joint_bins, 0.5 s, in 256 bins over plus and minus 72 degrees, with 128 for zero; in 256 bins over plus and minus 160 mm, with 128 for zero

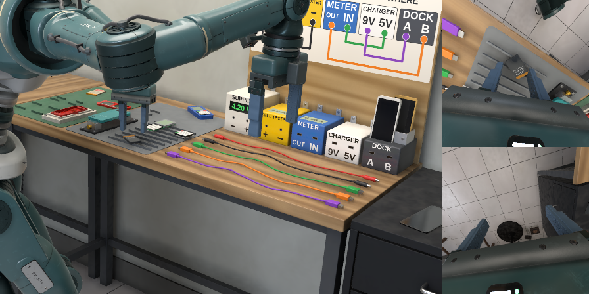R joints 97 86 -83 101 -87 104 -103, 375 -481 263, -1 0 -100, 89 46 -1, 110. L joints 78 54 -104 121 -108 73 -61, 356 200 48, 0 -2 -100, -74 67 -1, 48. Torso joints 418. Base. Camera -220 -1441 594, 43 84 -32, 90 -44 6

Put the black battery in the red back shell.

128 128 128 128 128 128 128 255 125 126 135 128 129 134 191 110 128 128 128 128
